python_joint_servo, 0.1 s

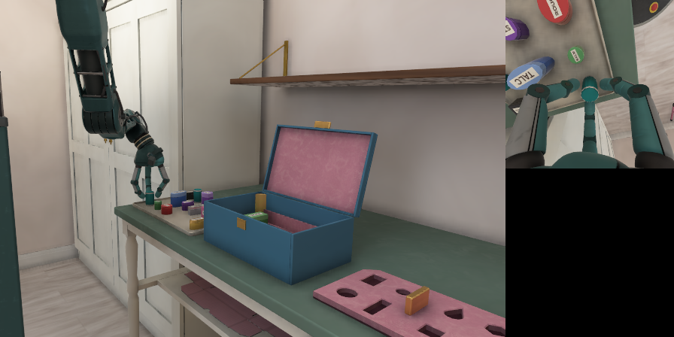R joints -60 21 71 -39 -101 -80, 339 308 47, 0 0 -100, -70 71 0, 37, tips 0 -27 152, 23 13 152, -23 13 152. Torso joints 719. Base. Camera -109 -907 349, 57 80 -17, 82 -58 2
arm.servo_j([-1.041, 0.358, 1.241, -0.682, -1.761, -1.388])
arm.gripper.move(0.037)
arm.move_thumb(0.000, -0.027, 0.152)
arm.move_index(0.023, 0.013, 0.152)
arm.move_middle(-0.023, 0.013, 0.152)
torso.move(0.719)
base.move(0.000, 0.000, 0.000)

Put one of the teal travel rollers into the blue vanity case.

arm.servo_j([-1.041, 0.358, 1.242, -0.683, -1.762, -1.388])
arm.gripper.move(0.030)
arm.move_thumb(0.000, -0.023, 0.152)
arm.move_index(0.019, 0.011, 0.152)
arm.move_middle(-0.019, 0.011, 0.152)
base.move(0.000, 0.000, 0.001)
